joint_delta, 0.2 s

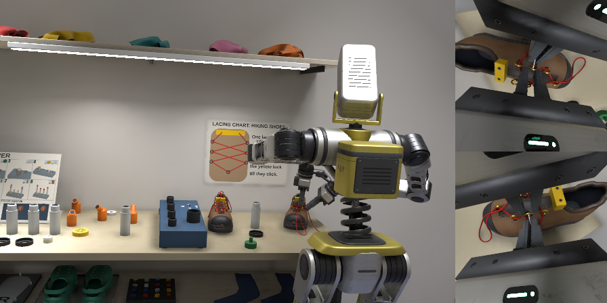R joints 42 37 -62 103 56 -48 -18, 481 -34 87, 38 60 -70, 91 -37 17, 4. L joints 77 8 -89 75 71 -85 -42, 493 -2 103, 11 4 -99, -94 34 -9, 12. Torso joints 453. Base. Camera -1269 656 554, 98 -17 -13, -17 -98 6

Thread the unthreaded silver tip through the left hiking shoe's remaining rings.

R505490499496494494506496 L500500500499500501499501 B500500500
